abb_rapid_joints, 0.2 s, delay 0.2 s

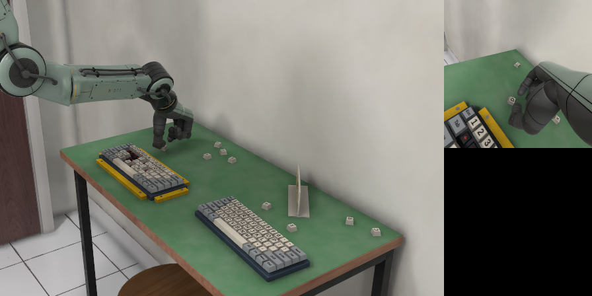R joints -37 12 69 25 -50 -27, 457 409 17, -14 9 -99, 55 84 0, 10, tips 22 35 129, 24 77 131, 7 53 89, -13 48 80. Torso joints 786. Base. Camera 506 -1042 650, 6 91 -41, 100 -7 1
MoveAbsJ [-37.5,12.1,68.8,25.0,-50.3,-26.8], vmax, fine, tool0;
g_MoveTo 10.5;
Set_thumb [21.8,35.4,129.0];
Set_index [23.6,77.2,130.9];
Set_middle [7.5,52.6,89.2];
Set_ring [-13.3,48.4,79.6];
Set_torso [786.3];
Set_base [0.0,0.0,0.0];

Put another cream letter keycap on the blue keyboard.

MoveAbsJ [-38.5,12.6,66.5,25.0,-48.3,-26.5], vmax, fine, tool0;
g_MoveTo 8.5;
Set_thumb [21.8,37.3,129.0];
Set_index [23.6,75.2,130.9];
Set_middle [7.4,52.8,89.4];
Set_ring [-13.2,48.5,79.3];
Set_base [-0.1,0.0,0.0];
